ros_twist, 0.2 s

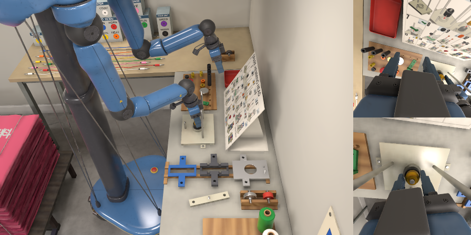R 388 25 66, 17 5 -98, 26 -96 0, 44. L 505 251 222, 26 2 -97, 8 -100 0, 64. Base. Camera 453 -1087 1175, -10 71 -69, 99 6 -9

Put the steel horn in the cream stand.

right_twist: {linear: {x: -0.012, y: 0.000, z: 0.117}, angular: {x: 0.02, y: -0.02, z: 0.04}}
right_gripper: {position: 0.050}
left_twist: {linear: {x: -0.057, y: 0.028, z: -0.100}, angular: {x: 0.00, y: 0.06, z: 0.50}}
left_gripper: {position: 0.064}
cmd_vel: {linear: {x: 0.000, y: 0.000}, angular: {z: 0.00}}
